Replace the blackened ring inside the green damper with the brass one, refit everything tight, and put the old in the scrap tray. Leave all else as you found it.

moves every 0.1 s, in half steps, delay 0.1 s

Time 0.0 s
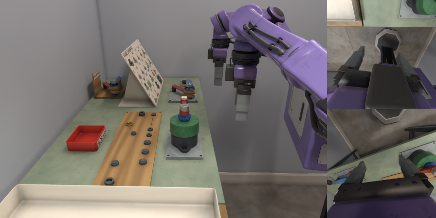C524 R551584496500600500476500403094e616533550 L548577406500600500524500597094e563541325

hold
R500496500 L500496500
R500484500e500484500 L500484500e500484500
R500468500e500468500 L500468500e500468500
R500448500e500450500 L500448500e500450500
R501434499e503438497 L500434500e501438501
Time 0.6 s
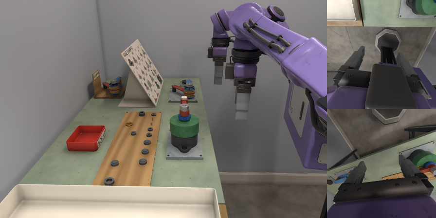C524 R551581496500600500476500403094e616529549 L548574406500600500524500597094e563537325

R501430499e503436497 L500430500e501436501
R500432500e501438499 L500432500e501438501
R500438500e500440500 L500440500e500442500
R500440500e500440500 L500440500e500442500
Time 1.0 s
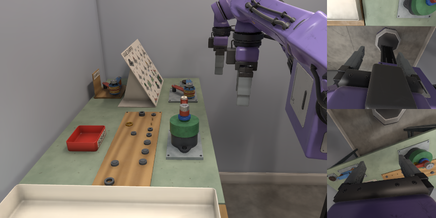C524 R551572496500600500476500403094e617522549 L548565406500600500524500597094e563530325

R500442500e500440500 L500442500e500440500
R500440500e500440500 L500440500e500440500
R500442500e500440500 L501440499e500440500
R500446500e499442501 L500446500e499442499
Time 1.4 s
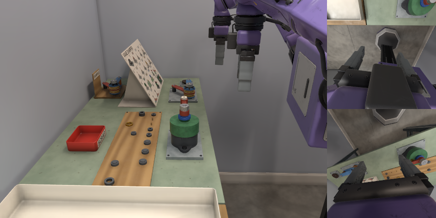C524 R551562496500600500476500403094e617511549 L548555406500600500524500597094e563518325

R500456500e499448504 L500456500e497448497
hold
hold
hold
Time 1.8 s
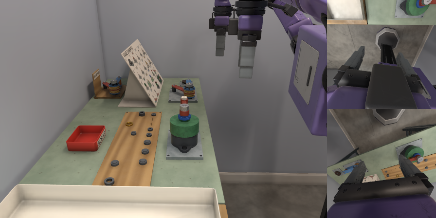C524 R551556496500600500476500403094e616504550 L548548406500600500524500597094e563512325

hold
hold
B500500504
B501500516
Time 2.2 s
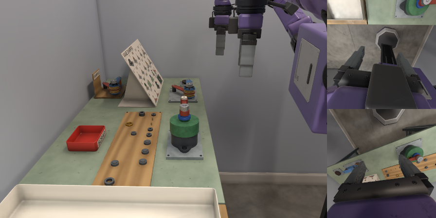C524 R551556496500600500476500403094e616504550 L548548405500600500524500597094e563512325

B503500534
L500500497 B505500552
R496500496 B506500564
L500500494 B507500572
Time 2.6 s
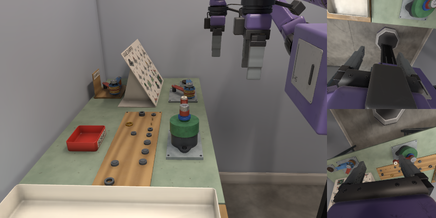C524 R542556486500600500488500401094e600504547 L550548395500600500512500599094e575512317

B507500574
R501498499 B507500572
B505500563
B504500550
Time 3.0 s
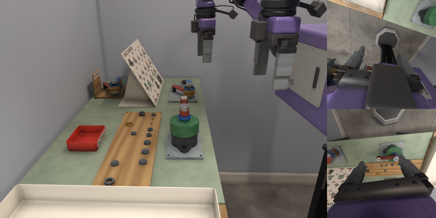C524 R530555467500600500508500400094e575504538 L556548380500600500492500600094e596512308

R501500501 B503500533
L500500503 B502500515
R500500506
R500500506
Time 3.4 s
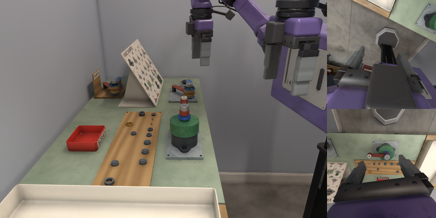C524 R527555460500600500514500401094e568504534 L558548375500600500486500599094e603512306

L500498503
hold
hold
hold
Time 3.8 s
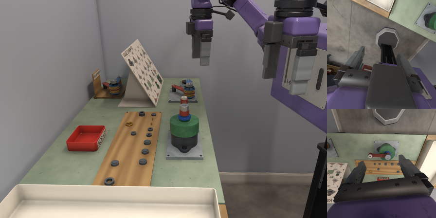C524 R528555461500600500514500401094e568504535 L558548375500600500486500599094e602512307

hold
hold
R494518497500514500460 L497500492500496500500
R486540489500532500460 L491500478500492500500
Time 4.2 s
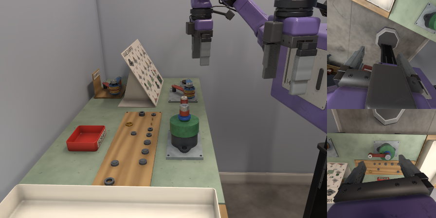C524 R527556461500600500513500401083e568504535 L558548376500600500486500599094e602512307

R471580478500566500462 L482500452500482500500
R457612467500596500500e461494457 L471500429500472500500
R445622462500616500500e453488442 L459500403500462500500
R444612460500622500500e454486432 L455500388500454500500
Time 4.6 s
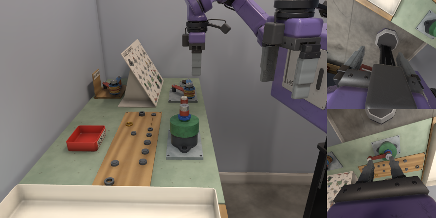C524 R522569458500600500473500404045e563503529 L554548367500600500474500597094e605515304

R451584467499606501500e466484437 L455500388500456500500
R463558476499582501500e476486450 L461500399500460500500
R478532485499552501500e486492468 L470500424497468500500
R487516493499530501500 L480500448497478500500
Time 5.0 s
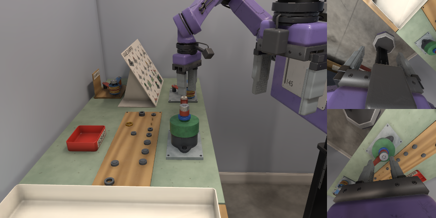C524 R516581453501600500431501428045e559501521 L548548351500600501454499589094e609520301

R494506497
hold
hold
L499500499
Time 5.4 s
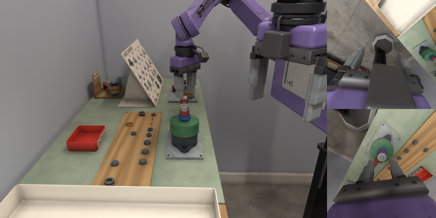C524 R515582453500600500426500432045e558500520 L546548348500600500449500586094e610520301

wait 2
R499510501
R499522501
R497544503
R497560503e479518496
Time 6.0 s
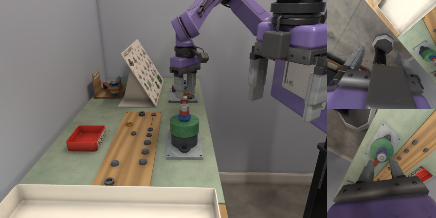C524 R515582453500600500426500432045e558501520 L546548348500600499450500586094e610520301

R497562503e476520496
R499550501e480518498
R501534501
R501518501
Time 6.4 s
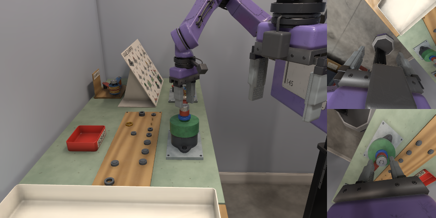C524 R514591453500600500426500432045e555503519 L546548348500600499450500586094e610520301

hold
hold
hold
R499502499
R499504499
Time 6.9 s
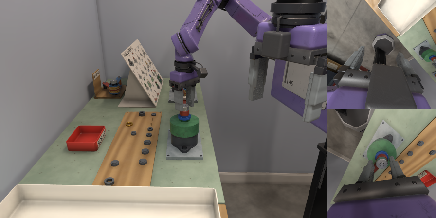C524 R514593453500600500426500432045e554504519 L546548348500600500450500586094e610520301

hold
R500502500500500500477
hold
hold
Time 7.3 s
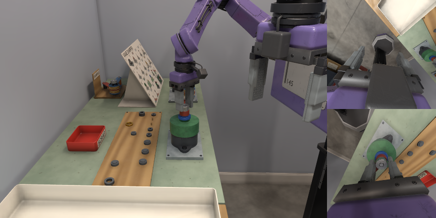C524 R514594453500600500426500432030e554504519 L546548348500600499450500586094e610520301

hold
R500500500500496500500
R500500500500470500500
R500500500500438500500e489524517
R500500500500396500500
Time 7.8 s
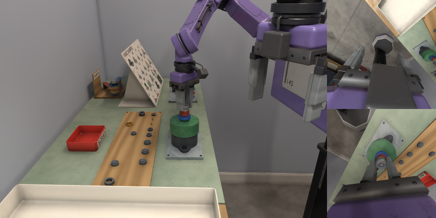C524 R514594453500600500431500428030e554504519 L546548348500600499450500586094e610520301

R500500500500366500500e480552533
R500500500500346500500
R500500500500336500500e480562533
R500500500500332500500
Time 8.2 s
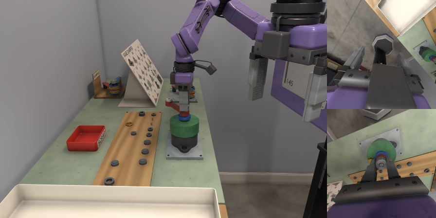C524 R514594453500600500502500400030e551513524 L546548348500600499450500586094e610520301

R500500500500332500500e484558526
R500500500500330500500
R500500500500330500500e486554520
R500500500500330500500
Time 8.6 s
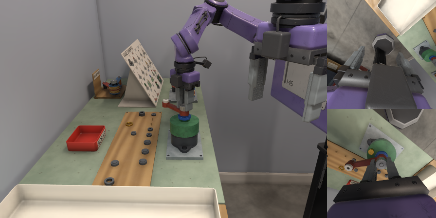C524 R514594453500600500579500438030e548521528 L546548348500600500450500586094e610520301

R500500500500330500500e488550513
R500500500500330500500
R500500500500332500500e490550513
R500500500500332500500
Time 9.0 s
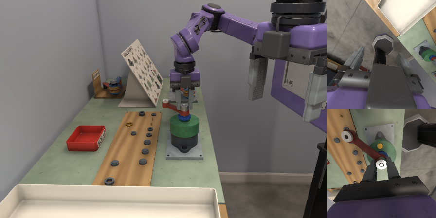C524 R514594453500600500597500522030e547528530 L546548348500600499450500586094e610520301

R500500500500332500500
R500500500500330500500e493542507
R501500499500330500500
R500500500500330500500e493546504
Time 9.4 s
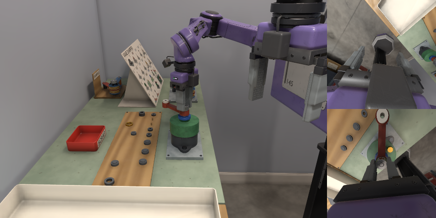C524 R514594453500600500554500584030e546533531 L546548348500600500450500586094e610520301

R500500500500330500500
R500500500500330500500
R501500501500330500500e496542502
R501500501500330500500
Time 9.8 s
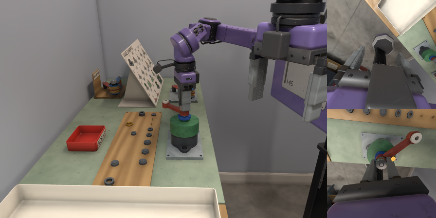C524 R514594453500600500458500591030e545540531 L546548348500600500450500586094e610520301

R501500501500334500500e496544499
R500500500500350500500
R500500500500374500500
R500500500500416500500
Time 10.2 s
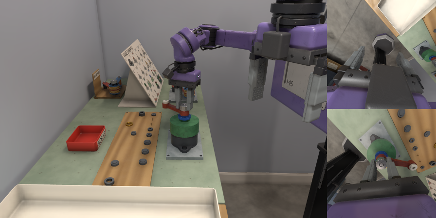C524 R514594453500600500408500540030e544545531 L546548348500600500450500586094e610520301

R500500500500452500500
hold
hold
hold
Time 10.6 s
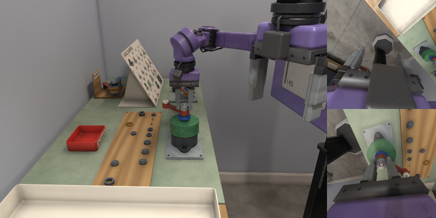C524 R514594453500600500401500512030e544547531 L546548348500600499450500586094e610520301

hold
R501500501500502500515
R501500501500508500500
R501500501500532500500e500500500
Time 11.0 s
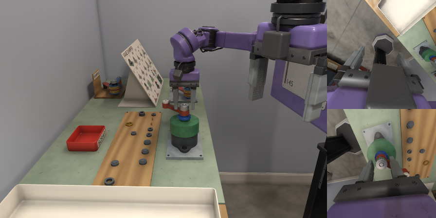C524 R514594453500600500401500513045e544547531 L546548348500600499450500586094e610520301

R500500500500564500500
R500500500500604500500
R500500500500634500500
R500498500500654500500e503464500
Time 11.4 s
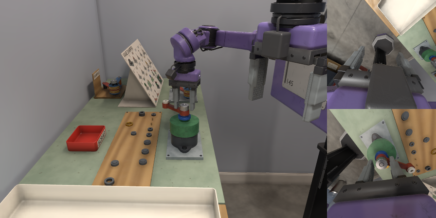C524 R514594453500600500415500553045e544545531 L546548348500600499450500586094e610520301

R500498500500664500500
R500498500500668500500
R500500500500670500500e506460500
R500500500500670500500
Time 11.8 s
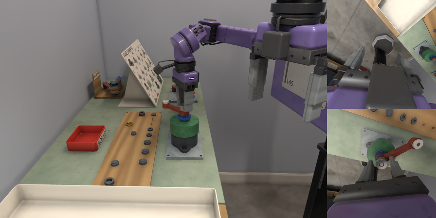C524 R514594453500600500485500599045e545538531 L546548348500600499450500586094e610520301

R500500500500670500500e506462497
R500500500500670500500
R500500500500668500500e507460496
R500500500500668500500
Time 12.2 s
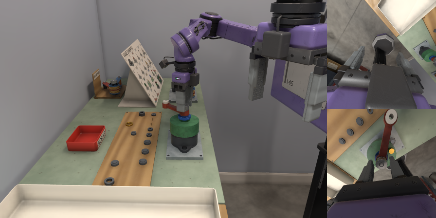C524 R514594453500600500559500581045e546534531 L546548348500600499450500586094e610520301

R500498500500668500500e507460490
R500498500500670500500
R500498500500670500500e510458490
R500500500500670500500
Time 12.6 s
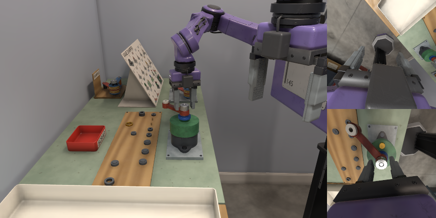C524 R514594453500600500600500495045e547526529 L546548348500600499450500586094e610520301

R500500500500670500500e511454486
R500500500499670499500
R500500500500670500500e514450483
R500498500500670500500
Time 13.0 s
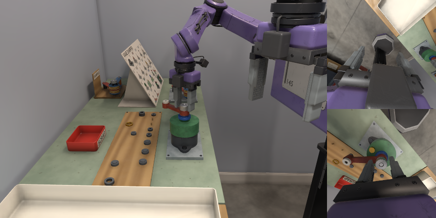C524 R514594453500600500567500426045e548520527 L546548348500600499450500586094e610520301

R500498500500670500500e516446474
R500498500500670500500
R500500500500666500500e520446470
R500500500500648500500
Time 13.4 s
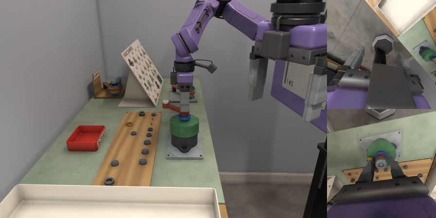C524 R514594453500600500485500401045e551512524 L546548348500600499450500586094e610520301

R500500503500624500500
R499498501500584500500e512472481
R500498500500548500476
R500500500500518500500
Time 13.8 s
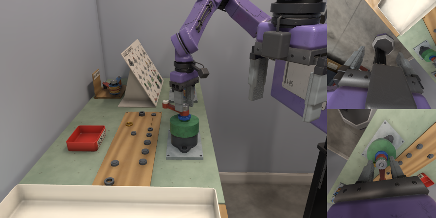C524 R514594453500600500427500431037e554504519 L546548348500600499450500586094e610520301

R500500500500498500500
R500500500500470500500
R500500500500436500500
R500500500500396500500e484540529
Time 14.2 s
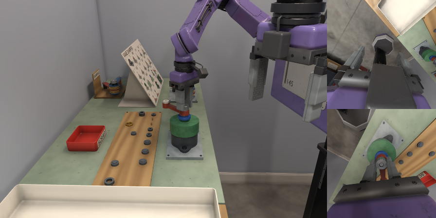C524 R514594453500600500430500428031e554504519 L546548348500600499450500586094e610520301

R500500500500364500500
R500500500500344500500e478560537
R500500500499336499500
R500500500499332499500e481560532
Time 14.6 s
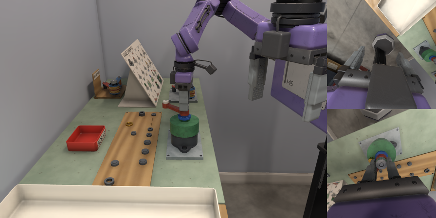C524 R514593453500600500502500400031e551513524 L546548348500600499450500586094e610520301

R500500500499332499500
R500500500500332500500e485556524
R500500500499332501500
R500500500500330500500e488554519
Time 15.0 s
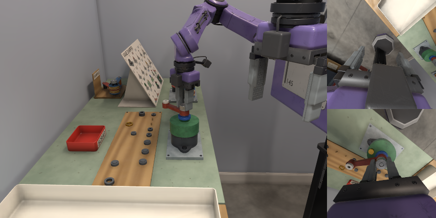C524 R514593453500600500578500438031e548521528 L546548348500600500450500586094e610520301

R500500500499330499500
R500500500500330500500
R500500500499330499500e492544512
R501500499500330500500
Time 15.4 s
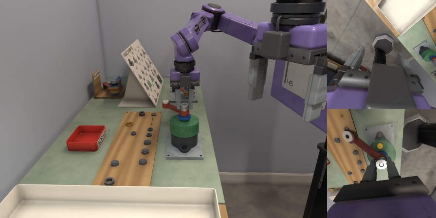C524 R514593453500600500598500522031e547528530 L546548348500600500450500586094e610520301

R501500499499330499500e492546509
R501500499500330500500
R500500500499330499500e493548507
R500500500500330500500
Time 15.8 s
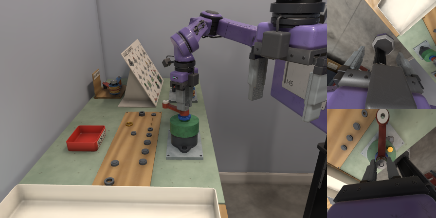C524 R514593453500600500554500584031e546533531 L546548348500600499450500586094e610520301

R500500500500330500500e494546506
R500500500500332500500
R500500500500332500500e494542500
R500500500500330500500
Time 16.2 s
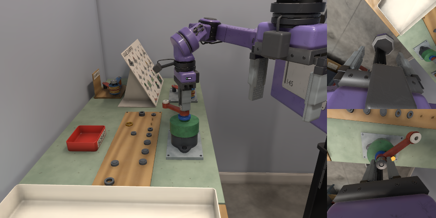C524 R514593453500600500459500591031e545541531 L546548348500600499450500586094e610520301

R501500501500334500500e496542499
R501500501500350500500
R501500501500374500500
R500500500500416500500
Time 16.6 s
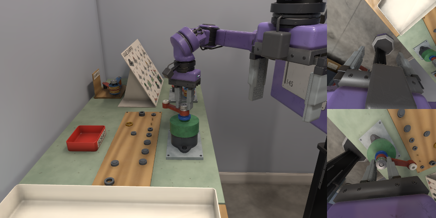C524 R514593453500600500405500532031e544546531 L546548348500600500450500586094e610520301

R500500500500452500500
hold
hold
hold
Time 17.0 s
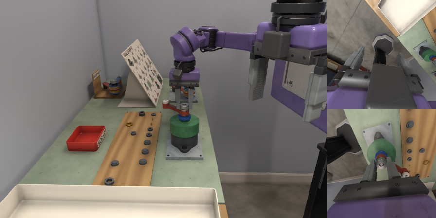C524 R514593453500600500401500512031e544547531 L546548348500600499450500586094e610520301

hold
R500500500500502500514
R500500500500506500500
R500500500500532500500e500498500
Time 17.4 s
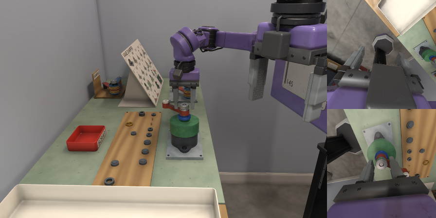C524 R514593453500600500401500513045e544547531 L546548348500600499450500586094e610520301

R500500500500564500500
R500500500500604500500
R500500500500634500500e503472503
R501500501500654500500
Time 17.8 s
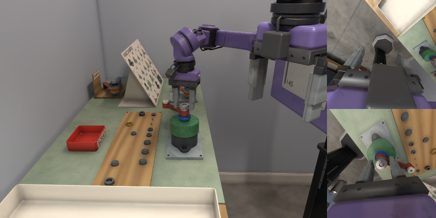C524 R514593453500600500415500553045e544545531 L546548348500600499450500586094e610520301

R501500501500664500500
R501500501500668500500e506458500
R500500500500670500500
R500498500500670500500e506462497
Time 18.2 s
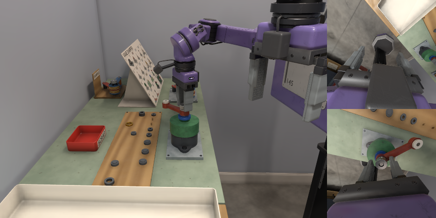C524 R514593453500600500485500599045e545539531 L546548348500600499450500586094e610520301

R500498500500670500500
R500498500500670500500e506462494
R500500500500670500500
R500500500500668500500e507460493
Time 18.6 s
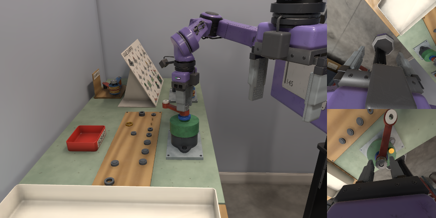C524 R514593453500600500567500574045e546532531 L546548348500600499450500586094e610520301

R500500500500668500500
R500500500500668500500e508458491
R500498500500670500500
R500500500500670500500e510456487
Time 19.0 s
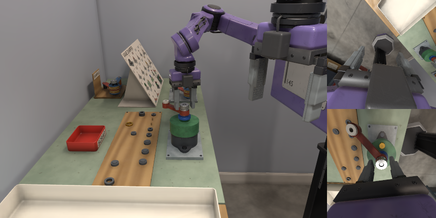C524 R514593453500600500600500495045e547526529 L546548348500600499450500586094e610520301

R500498500500670500500
R500500500499670499500e512454484
R500498500500670500500
R500500500500670500500e515450478
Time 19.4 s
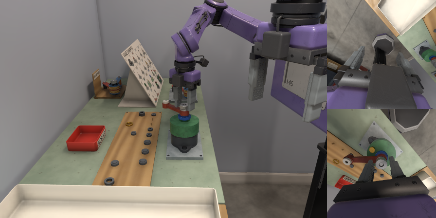C524 R514593453500600500559500419045e549518527 L546548348500600499450500586094e610520301

R500500500500670500500
R500500500500670500500e518448473
R500498500500666500500
R500498500500650500500e519450471
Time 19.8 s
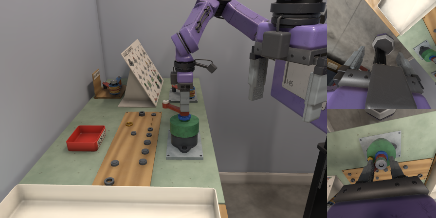C524 R514593453500600500474500403045e552510522 L546548348500600499450500586094e610520301

R499498501500624500500
R499500501500584500500
R499500501500546500477
hold
